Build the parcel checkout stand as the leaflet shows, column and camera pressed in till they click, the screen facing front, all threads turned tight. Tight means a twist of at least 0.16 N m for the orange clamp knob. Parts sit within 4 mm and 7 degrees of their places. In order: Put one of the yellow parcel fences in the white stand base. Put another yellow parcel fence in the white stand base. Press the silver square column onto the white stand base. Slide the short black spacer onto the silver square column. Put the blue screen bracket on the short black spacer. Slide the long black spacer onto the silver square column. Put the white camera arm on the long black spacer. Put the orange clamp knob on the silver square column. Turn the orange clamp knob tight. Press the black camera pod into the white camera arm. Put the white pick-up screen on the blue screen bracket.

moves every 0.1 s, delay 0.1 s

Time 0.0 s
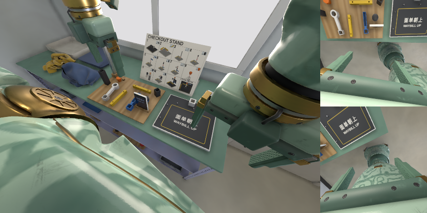C552 R530555268500600500576500434110e596504237 L461549327500600501576500435110e399484290 E540552

hold
B500502502
B499509507
L499500500 B499518513
B498526519
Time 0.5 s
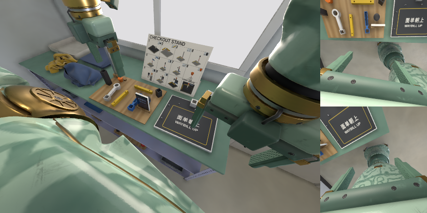C552 R529555268500600501576501434110e596504236 L461549327500600501576501435110e399484290 E540552

B497532524
B497537528
R499499499 B497542531
B496544533
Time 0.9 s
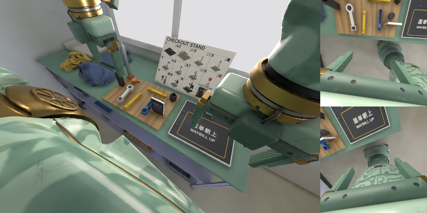C552 R530555268500600500576500434110e595504237 L461549327500600501576501435110e398484290 E540552

B496545534
B496544533
B496541530
B497536527
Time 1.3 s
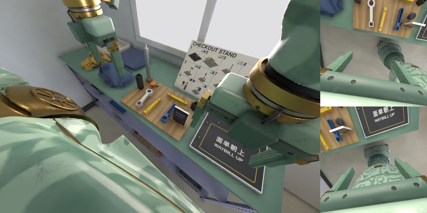C552 R530555268500600500575500434110e598504234 L461549327500600501576500435110e402484289 E540552

B498529522
B499522516
B499514510
B500506505
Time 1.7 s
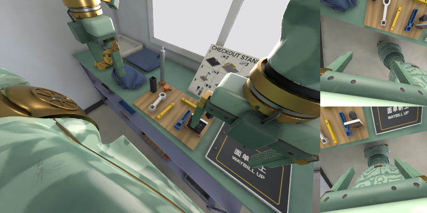C552 R530555268500600500575500434110e596504236 L461550327500600500576500435110e399484290 E540552

B502507506
B504517512
R498500502 B506527519
B508536526
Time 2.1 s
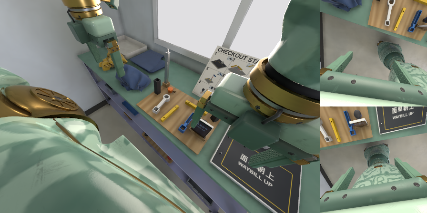C552 R529555268500600501576501434110e596504236 L461549327500600501576501435110e399484290 E540552

B510545532
B511549535
B511551537
B511552537
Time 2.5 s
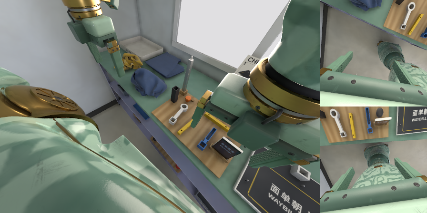C552 R530555268500600500576500434110e597504233 L461549327500600501576500435110e401484289 E540552

B511549534
B509542530
B508535526
B506525518
